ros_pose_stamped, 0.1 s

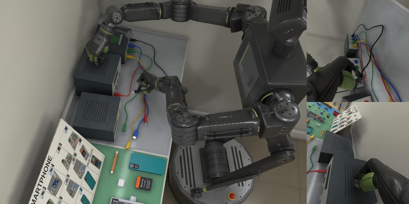R 655 -206 165, 4 4 -100, 68 73 6, 0, tips 15 37 124, 16 56 126, 7 44 74, -10 40 66, -21 39 60. L 472 -114 85, 59 8 -81, -16 99 -2, 0, tips 15 -37 124, 16 -59 125, 7 -45 63, -10 -42 56, -22 -41 51. Base. Camera 562 750 1345, -10 -53 -84, -100 5 8
right_pose: {position: {x: 0.6548, y: -0.2063, z: 0.1653}, orientation: {x: 0.364, y: 0.931, z: 0.028, w: 0.012}}
right_gripper: {position: 0.0000}
right_thumb: {thumb_x: 0.0153, thumb_y: 0.0374, thumb_z: 0.1243}
right_index: {index_x: 0.0163, index_y: 0.0562, index_z: 0.1255}
right_middle: {middle_x: 0.0066, middle_y: 0.0438, middle_z: 0.0742}
right_ring: {ring_x: -0.0097, ring_y: 0.0399, ring_z: 0.0661}
right_little: {little_x: -0.0215, little_y: 0.0389, little_z: 0.0597}
left_pose: {position: {x: 0.4722, y: -0.1143, z: 0.0851}, orientation: {x: -0.081, y: 0.947, z: 0.014, w: 0.310}}
left_gripper: {position: 0.0000}
left_thumb: {thumb_x: 0.0151, thumb_y: -0.0374, thumb_z: 0.1238}
left_index: {index_x: 0.0158, index_y: -0.0588, index_z: 0.1247}
left_middle: {middle_x: 0.0069, middle_y: -0.0453, middle_z: 0.0626}
left_ring: {ring_x: -0.0098, ring_y: -0.0425, ring_z: 0.0560}
left_little: {little_x: -0.0216, little_y: -0.0414, little_z: 0.0511}
base: {forward: 0.0000, left: 0.0000, turn_left: 0.000}

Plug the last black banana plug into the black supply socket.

right_pose: {position: {x: 0.6538, y: -0.2058, z: 0.1449}, orientation: {x: 0.363, y: 0.931, z: 0.025, w: 0.009}}
right_thumb: {thumb_x: 0.0149, thumb_y: 0.0400, thumb_z: 0.1242}
right_index: {index_x: 0.0163, index_y: 0.0563, index_z: 0.1255}
right_middle: {middle_x: 0.0066, middle_y: 0.0438, middle_z: 0.0743}
right_ring: {ring_x: -0.0098, ring_y: 0.0399, ring_z: 0.0662}
right_little: {little_x: -0.0210, little_y: 0.0389, little_z: 0.0590}
left_pose: {position: {x: 0.4884, y: -0.1305, z: 0.0726}, orientation: {x: -0.003, y: 0.951, z: -0.015, w: 0.309}}
left_thumb: {thumb_x: 0.0170, thumb_y: -0.0530, thumb_z: 0.1178}
left_index: {index_x: 0.0185, index_y: -0.0444, index_z: 0.1195}
left_middle: {middle_x: 0.0069, middle_y: -0.0454, middle_z: 0.0625}
left_ring: {ring_x: -0.0100, ring_y: -0.0427, ring_z: 0.0559}
left_little: {little_x: -0.0212, little_y: -0.0413, little_z: 0.0511}
base: {forward: 0.0001, left: 0.0001, turn_left: 0.000}
